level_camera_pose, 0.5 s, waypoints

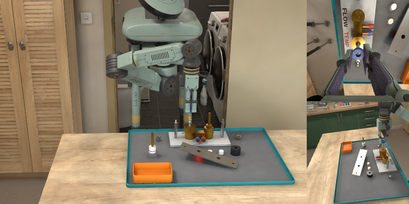R 149 720 1688, 0 100 0, 3 0 -100, 23. Base. Camera 879, 0 38 92, 100 0 0
R537680672500600500503500400023 B500500500

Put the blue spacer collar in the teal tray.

R532680662500600500503500400000
